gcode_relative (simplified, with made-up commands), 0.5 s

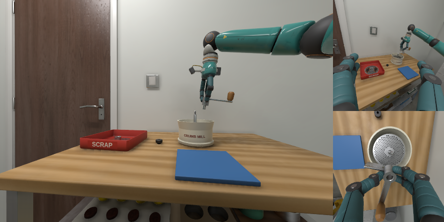R 541 -396 194, 12 3 -99, 86 -51 9, 17, tips 0 -17 144, 12 16 145, -12 18 146. L 440 179 318, 48 -87 -7, -87 -49 8, 126, tips 0 75 145, 12 -74 147, -12 -74 147. Base. Head -25 0. Camera 179 -38 142, 91 -42 0, -42 -91 0

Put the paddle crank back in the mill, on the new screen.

T1 G91 G1 X32.3 Y27.8 Z-6.4 A-5.6 B6.5 C3.6 S1.6
